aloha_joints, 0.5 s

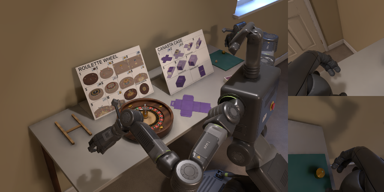R joints 99 82 -99 49 -97 50 -158, 431 -796 849, 0 2 -100, 64 -77 -1, 41, tips 15 19 124, 23 75 125, 6 74 125, -10 40 67, -21 39 60. L joints 137 100 -120 116 -129 78 -85, 438 540 928, 38 -14 -92, -36 -93 0, 44, tips 15 -17 124, 24 -76 125, 6 -76 125, -10 -40 66, -21 -38 59. Torso joints 203. Base. Camera -211 1104 1824, 48 -64 -60, -80 -60 1
[2.393, 1.738, -2.100, 2.025, -2.243, 1.354, -1.476, 0.46, 0.015, -0.017, 0.124, 0.024, -0.076, 0.125, 0.006, -0.076, 0.125, -0.010, -0.040, 0.066, -0.021, -0.038, 0.059, 1.728, 1.433, -1.731, 0.854, -1.697, 0.868, -2.752, 0.42, 0.015, 0.019, 0.124, 0.023, 0.075, 0.125, 0.006, 0.074, 0.125, -0.010, 0.040, 0.067, -0.021, 0.039, 0.060, 0.203, 0.000, 0.000, 0.000]

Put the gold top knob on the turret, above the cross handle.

[2.395, 1.739, -2.098, 2.026, -2.242, 1.356, -1.478, 0.46, 0.016, -0.017, 0.124, 0.024, -0.077, 0.125, 0.006, -0.077, 0.125, -0.010, -0.040, 0.065, -0.021, -0.039, 0.059, 1.695, 1.374, -1.759, 0.717, -1.613, 0.818, -2.824, 0.42, 0.015, 0.019, 0.125, 0.023, 0.075, 0.125, 0.006, 0.073, 0.125, -0.010, 0.040, 0.066, -0.021, 0.039, 0.060, 0.203, 0.000, 0.000, 0.000]
